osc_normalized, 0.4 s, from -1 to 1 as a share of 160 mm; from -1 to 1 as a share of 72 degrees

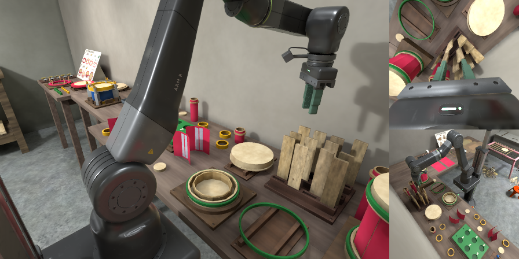R 607 -129 1160, 0 0 -100, 69 73 0, 36. Base. Camera -60 -371 1401, 59 67 -44, 74 -67 -2

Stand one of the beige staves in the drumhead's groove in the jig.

[0.041, 0.205, -0.405, -0.005, 0.001, -0.463, 0.70, 0.000, 0.000, 0.000]
